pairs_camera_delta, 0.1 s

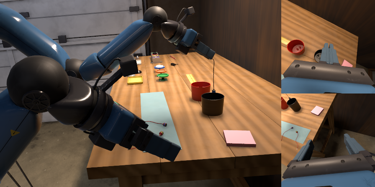R 25 84 437, 71 43 55, 49 25 -83, 94. L 234 -134 804, 84 44 31, 25 19 -95, 3. Camera 377, -8 -94 -33

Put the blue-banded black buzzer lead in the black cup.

R: position x=+0 y=+0 z=+0 | L: position x=+0 y=+0 z=+0 grip=-3
